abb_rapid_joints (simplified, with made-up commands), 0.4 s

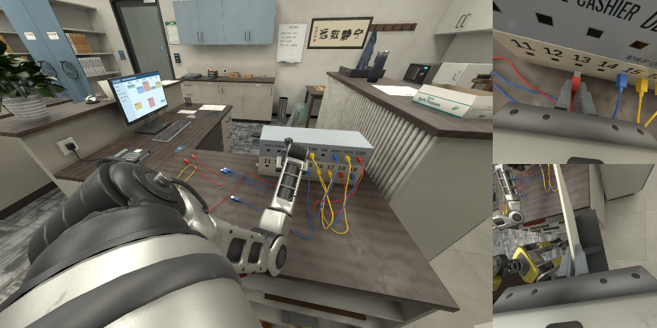R joints 131 65 -121 81 -42 88 -35, 452 -323 329, 4 58 -82, 77 -54 -35, 4. L joints 35 -5 29 87 -30 -80 12, 554 426 65, 41 42 -81, 70 -71 0, 14. Torso joints 461. Base. Head 55 35. Camera 91 72 501, 47 67 -57, 82 -57 0
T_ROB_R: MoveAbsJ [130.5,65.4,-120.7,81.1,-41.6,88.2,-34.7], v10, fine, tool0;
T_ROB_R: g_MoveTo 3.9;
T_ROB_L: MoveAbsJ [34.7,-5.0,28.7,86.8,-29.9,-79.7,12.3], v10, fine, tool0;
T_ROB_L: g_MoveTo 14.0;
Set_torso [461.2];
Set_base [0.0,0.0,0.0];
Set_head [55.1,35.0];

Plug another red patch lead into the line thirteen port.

T_ROB_R: MoveAbsJ [130.5,65.3,-120.6,80.8,-41.3,88.6,-34.6], v10, fine, tool0;
T_ROB_R: g_MoveTo 0.0;
T_ROB_L: MoveAbsJ [35.4,-4.5,29.0,85.8,-29.7,-79.8,12.3], v10, fine, tool0;
T_ROB_L: g_MoveTo 0.0;
